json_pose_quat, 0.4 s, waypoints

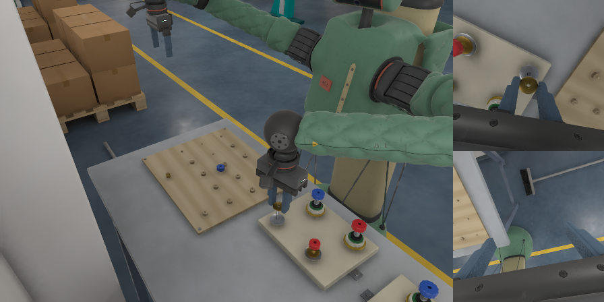R 645 -368 1091, 0 0 -100, 0 -100 0, 110. L 652 317 907, 0 0 -100, 26 -97 0, 28. Camera 1049 764 1497, -40 -70 -59, -86 52 -3
{"right": {"position": [0.645, -0.368, 1.091], "rotation": [0.001, -1.000, 0.001, 0.000], "gripper": 0.110}, "left": {"position": [0.652, 0.317, 0.907], "rotation": [0.001, -0.991, -0.131, 0.000], "gripper": 0.028}}

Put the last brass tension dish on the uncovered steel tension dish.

{"left": {"position": [0.652, 0.316, 0.881], "rotation": [0.001, -1.000, -0.012, 0.001], "gripper": 0.023}}
